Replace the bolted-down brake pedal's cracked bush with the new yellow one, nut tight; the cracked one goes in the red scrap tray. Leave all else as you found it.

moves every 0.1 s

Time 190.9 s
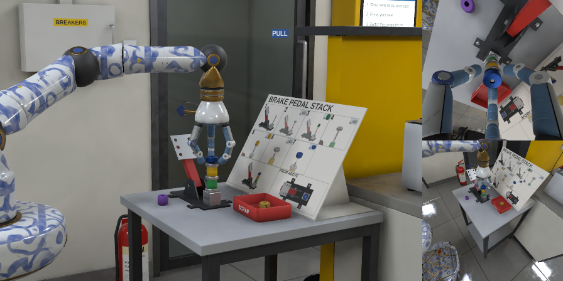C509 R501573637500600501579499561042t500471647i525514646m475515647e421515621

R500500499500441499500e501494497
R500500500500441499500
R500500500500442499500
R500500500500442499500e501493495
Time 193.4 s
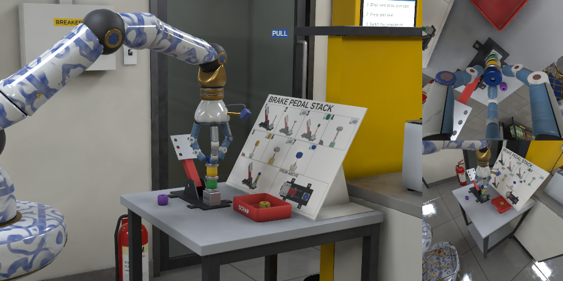C509 R501574636500600501421500439034t500475647i522513646m479512647e443495581

Rt500505500i496498500m505497500
Rt500505500i496498500m505497500
R500500500t500505498i494496498m507496497
Rt500519490i477486486m524486484
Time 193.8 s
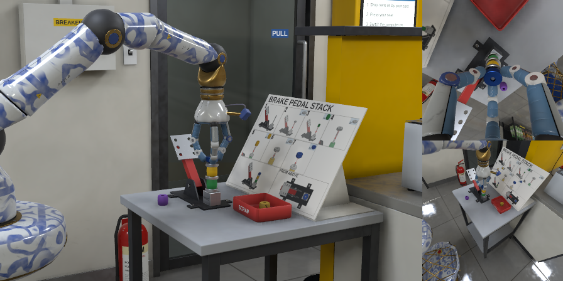C509 R501574636500600501421500439027t500479647i519512647m482511647e443495581

Rt500531480i463478470m538478468
Rt500535476i459476462m541476460
R500499500500503500500t500530481i463478470m537478468
R500499500500521500500t500524486i469481478m531482477
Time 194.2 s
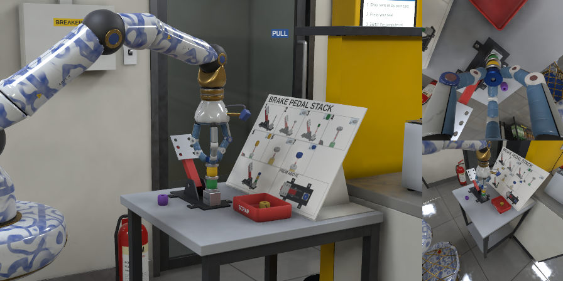C509 R501574637500600500418500443025t500481645i518512646m483510646e443495582

R500499500500543501500
R500499500500554501500t500526485i468480476m533480475
R500499500499556501500t500529482i464478471m536479470
R499499500499556501500t500532479i461477466m539477465
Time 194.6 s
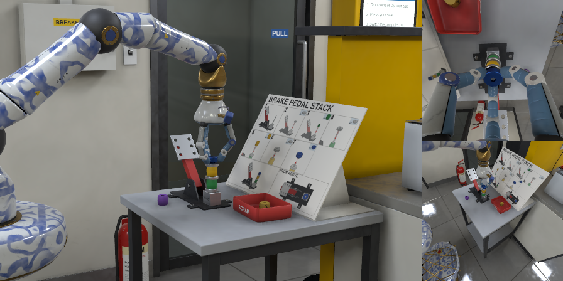C509 R501574637500600500401500517025t500480645i519511646m484510646e441494585

R499498500500558501500t500534477i460476463m540476462
R499498500500557501500
R499498500500557501500
R498498500500557501500
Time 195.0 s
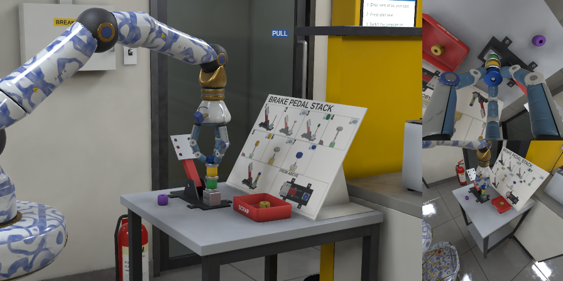C509 R501574636500600500448500585024t500480645i519511646m484510646e438494588

R498498501500557501500
R498498501500557501500
R498498501500556501500
R498498502500556501500
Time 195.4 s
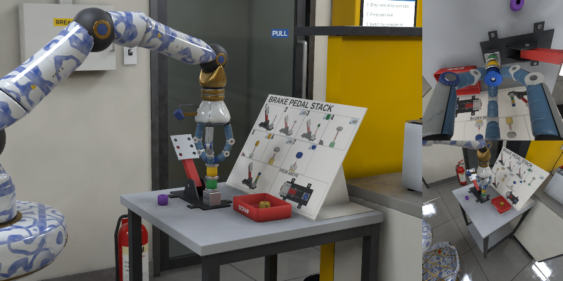C509 R501574636500600500529500596024t500480645i518511646m484510646e436493591

R498498502500557501500
R498498502500557501500
R498498502500556500500
R499498503500556500500
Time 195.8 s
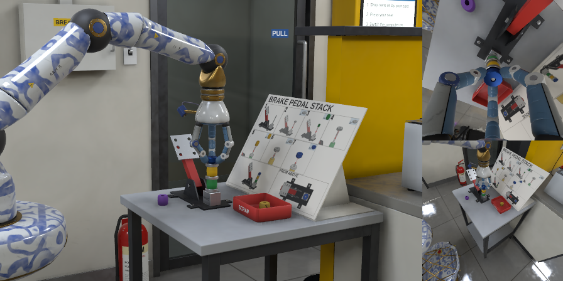C509 R501574636500600499591501542024t500480645i518511646m483510646e433494595

R499498503501556500500
R499498503501557500500e492502511
R499497503500557501500
R499497503500557501500
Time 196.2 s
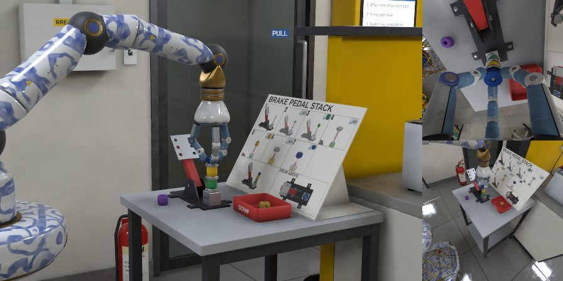C509 R501574636499600499592501460024t500480645i518511645m483510646e431495599

R500497503500556500500
R500497502500557500500
R500497502500555500500
R500497502500547500500
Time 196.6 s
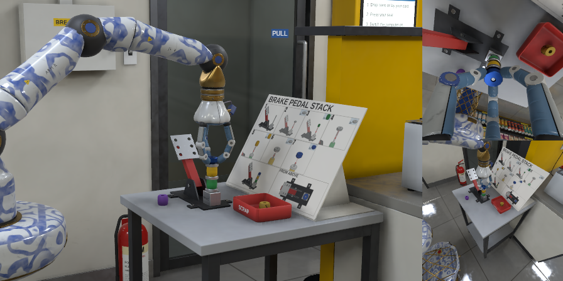C509 R501574636499600499534500406024t500481645i518511646m484510646e429497603

R500497502500536500500
R500497502500530500500
R500497502500529500500
R500497501500529499500
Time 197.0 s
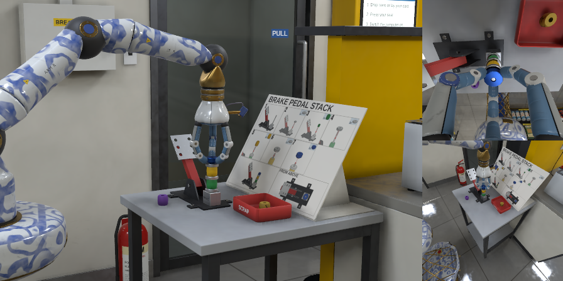C509 R501574636499600500488499401024t500481645i519511646m484511646e428498605

R500497501500528499500
R500497501500518500500
R500497501501507500500
Rt500533478i458477463m538474463
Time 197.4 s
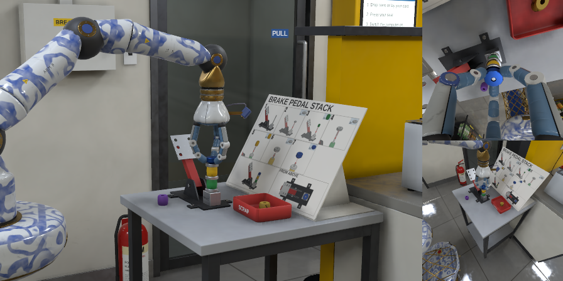C509 R501574637500600500466500406024t500481645i520510646m485512646e427498606

hold
R501497501500500500500
R500497501500509500500
R500497501500519500500e498504506
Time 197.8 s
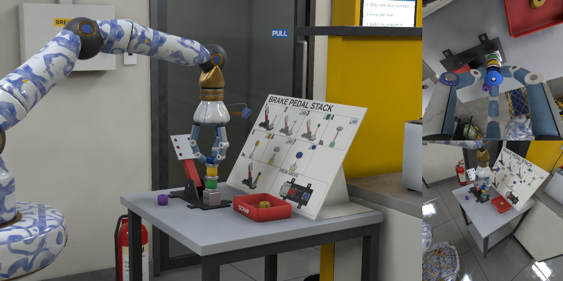C509 R501574637500600500458500409024t500481645i520510646m485511646e426498606

R500497501500524500500
R500497501500524500500i457479463m537473464
R500497500500525500500
R500497500500524500500
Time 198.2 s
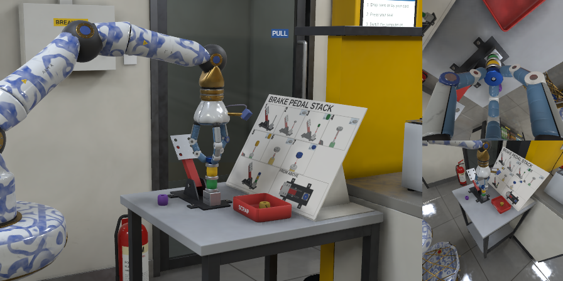C509 R501574637500600500428500430024t500481645i520510646m486512646e425500609

R500497500500516500500
hold
Rt501533478i456480462m536472464
hold
Rt501528483i463482472m532477472
Rt500511495i483492492m513489492
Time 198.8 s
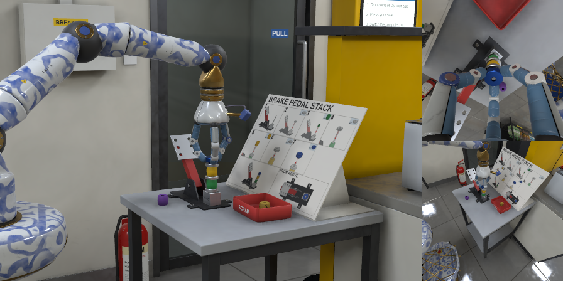C509 R501574637500600500422500437025t500480645i521510646m486512646e425500609

Rt500499500i500500501m500500501
R500497500t500499500i500501500m499500500
Rt500499499i500501499m499500499
Rt500499500i500501499m499500499
Rt500495500i503502499m495502499
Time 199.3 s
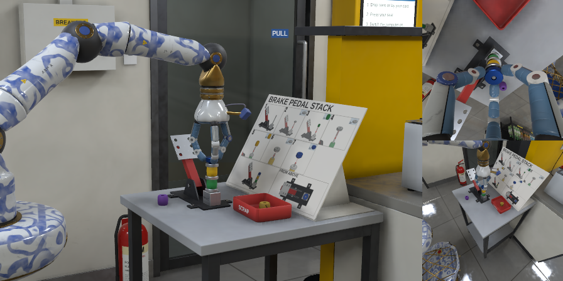C509 R501573637500600500422500437031t500478645i523511646m483513646e425500609

Rt500491501i506504500m490504500
Rt500493500i504504500m491502500
Rt500496501m494501501
R500499500i500501500
